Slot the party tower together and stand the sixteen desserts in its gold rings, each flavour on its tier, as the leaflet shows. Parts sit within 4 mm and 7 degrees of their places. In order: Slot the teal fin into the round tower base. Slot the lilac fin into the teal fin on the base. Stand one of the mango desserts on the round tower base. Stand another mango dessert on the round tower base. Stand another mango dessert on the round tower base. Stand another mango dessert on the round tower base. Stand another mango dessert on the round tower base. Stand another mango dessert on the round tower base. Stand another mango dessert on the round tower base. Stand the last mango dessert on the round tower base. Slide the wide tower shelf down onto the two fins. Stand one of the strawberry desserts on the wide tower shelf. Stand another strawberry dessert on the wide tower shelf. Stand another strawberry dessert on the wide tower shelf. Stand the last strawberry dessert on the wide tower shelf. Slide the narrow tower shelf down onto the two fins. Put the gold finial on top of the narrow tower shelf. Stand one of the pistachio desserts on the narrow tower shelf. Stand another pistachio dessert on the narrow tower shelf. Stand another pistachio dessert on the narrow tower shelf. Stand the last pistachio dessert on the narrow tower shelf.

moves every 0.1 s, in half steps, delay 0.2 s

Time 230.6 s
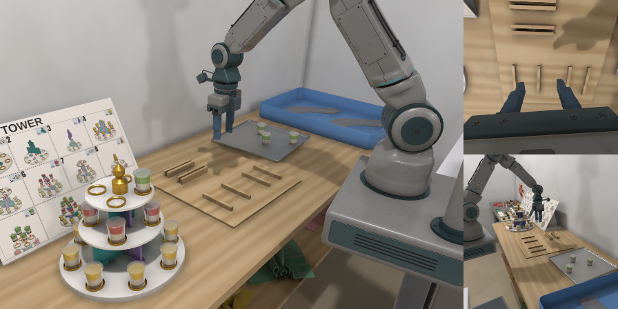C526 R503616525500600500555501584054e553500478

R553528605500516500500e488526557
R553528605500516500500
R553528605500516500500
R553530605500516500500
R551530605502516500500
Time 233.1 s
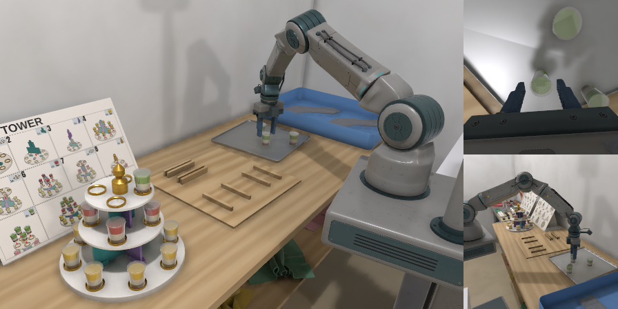C526 R544649608500600500586500551054e556540536

hold
R500500500500500502482
R500500500
hold
hold
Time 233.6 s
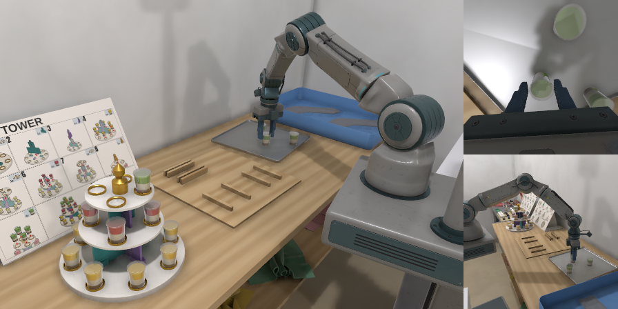C526 R544651608500600500586500551038e556541537

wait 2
R498470496500500500495
R491440487
R473428456502500500495
R453442423500500498504
R439458404
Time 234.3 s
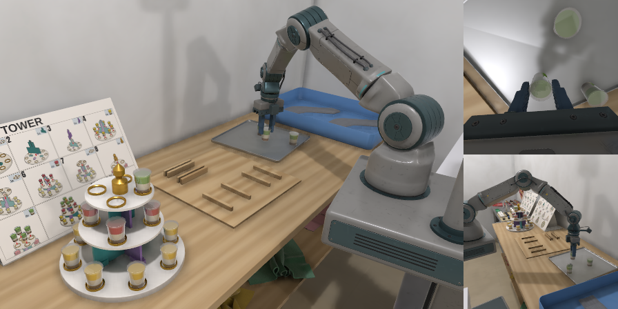C526 R543643606499600501586500551037e556537535

R435466400
R437472398
R437472398e472456422
R437472396e474460422
R437472396e478464421
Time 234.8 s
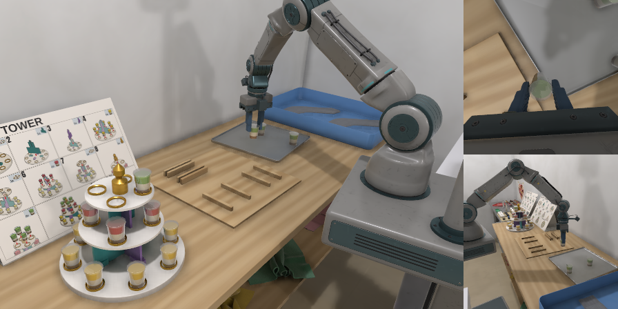C526 R528634582500600501586499551037e550522517

R437472398e485466423
R437472398500500502500e489470425
R435472398
R435472396
R435472398
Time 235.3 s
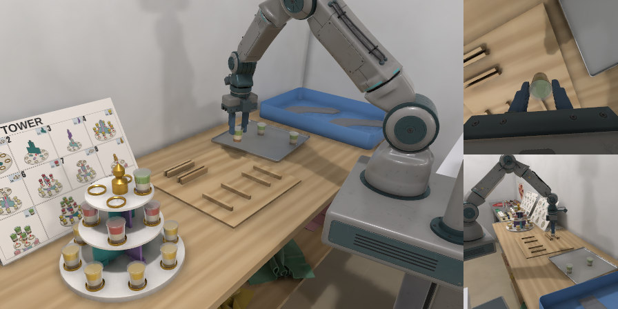C526 R513627556500600501586500551037e545513498

R437472398
R437472398
R437472396
R435472396
R437472396
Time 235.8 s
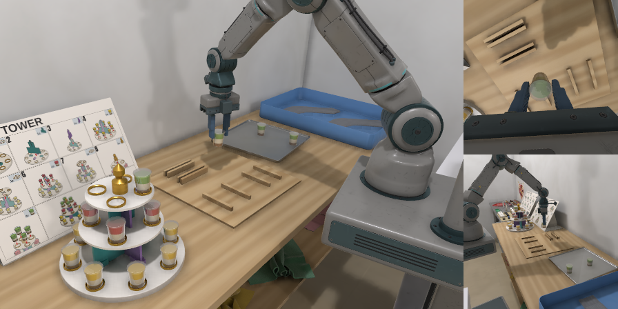C526 R497620530500600501586500551037e544508480

R437472398e494500438
R437472398
R435472396
R435472398
R437472398
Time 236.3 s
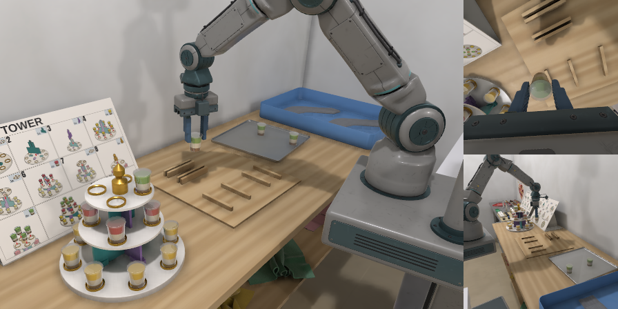C526 R481613504500600501586500551037e543507465

R437472398
R437472396
R437472396
R437474396
R437472398e479534457
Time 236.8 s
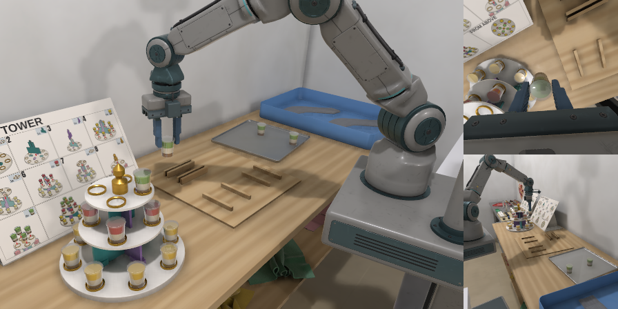C526 R465606479500600501586499551037e541510453

R439474398e475540460
R439478400e474546466
R450494417e474544476
R464510442e477538484
R482512471e487522491
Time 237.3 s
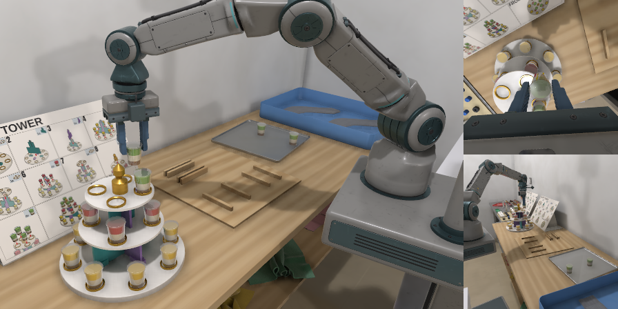C526 R450600453500600501586499551037e535519443

R493506490
hold
hold
hold
R500510500
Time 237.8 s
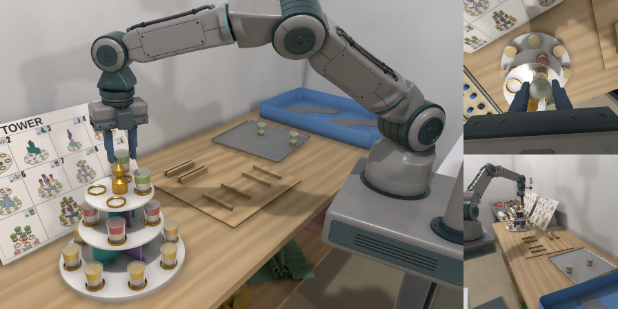C526 R447601448500600500586500551037e532525441

R502520500
R502528500
R500526500
R500516500
hold
hold
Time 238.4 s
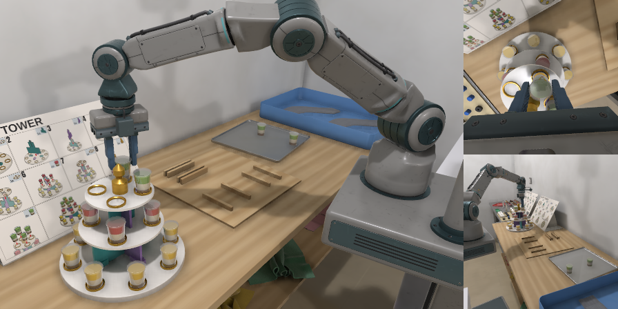C526 R447606448500600500586500551037e531526440

R500500500500500500511
R500500500
hold
hold
R502468502
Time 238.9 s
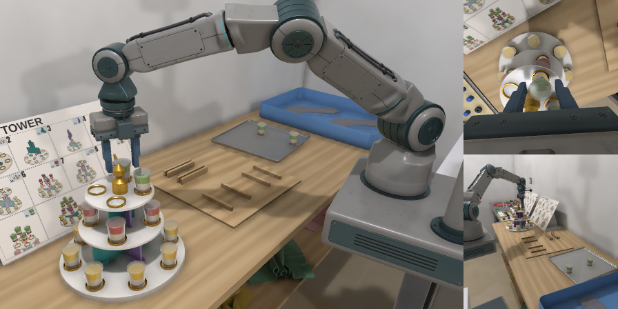C526 R447607448500600500586500551048e531526440

R507440508
R526430534500504502500
R549450565500506500500
R564480586
R571508593498504500506
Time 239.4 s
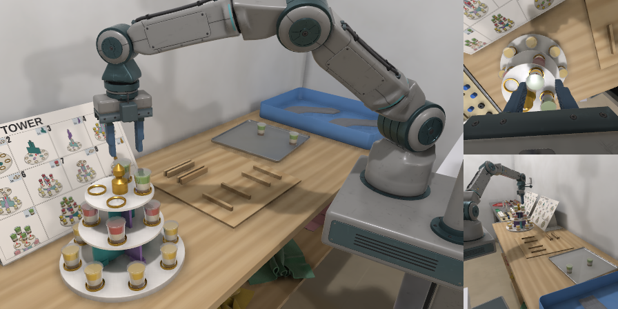C526 R450597452500600501587500550048e534521442

R575524595500504500500
R575526597500504500500e530464528
R573526595500504498500
R573526597500504498500
R573526595500504498500
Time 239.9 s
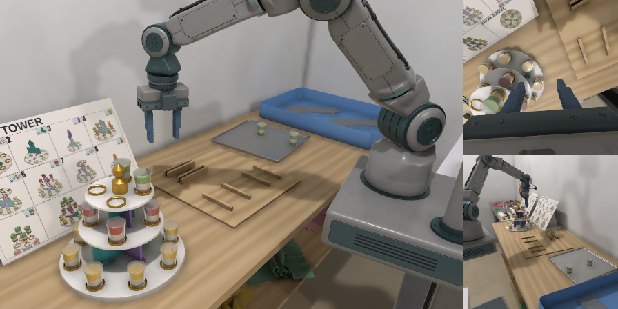C526 R468600475499600500588501547054e544508449

R575526595500504500500
R573526595500504500500
R573528595502504500500
R573526595502504500500
R575528593500504498500e505494540
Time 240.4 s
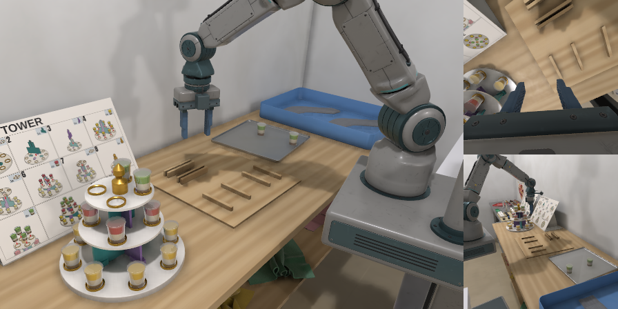C526 R485606499500600499590501544054e549502459

R575526595500506498500
R573528595
R573526595500504500500
R573526595500504500500
R575526595500504500500
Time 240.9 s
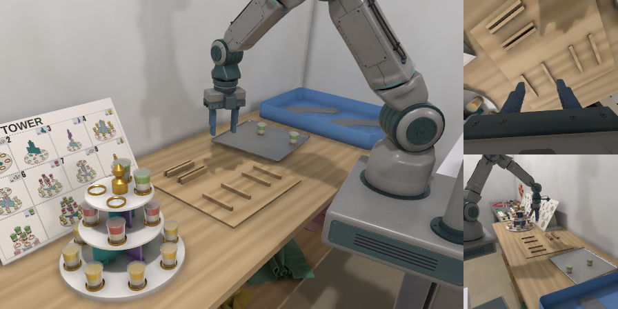C526 R503613522500600500591500541054e551501471

R573528593502504500500
R575528593500504500500
R573528595500504500500e500520562
R573526595500504500500
R573526593502504500500
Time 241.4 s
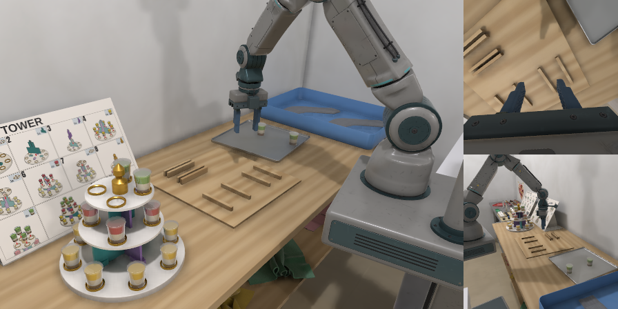C526 R522620546500600500593500538054e552503486

R573526593502504500500
R575528595500504500500
R575528595500504500500
R575526595500504500500
R573526593500504500500
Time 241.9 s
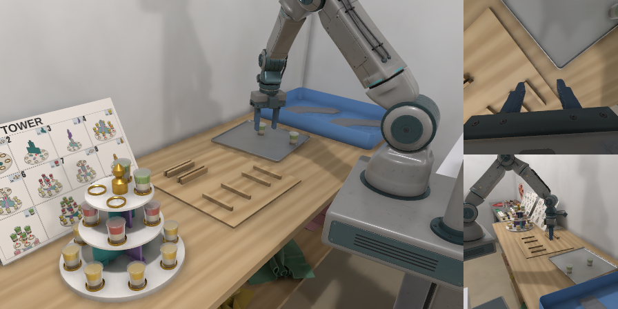C526 R540627570500600500594500534054e554509504

R573526593500504500500
R573528593502504500500e521548571
R575526593502504500500
R573528593502504498500
R568530589500504500500
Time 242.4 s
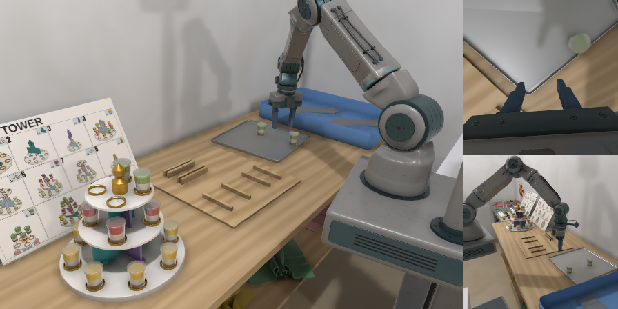C526 R558634593500600500595500531054e559519523

R555536570500504500500
R537538548
R515526521502502500500
R505510508
R500500500
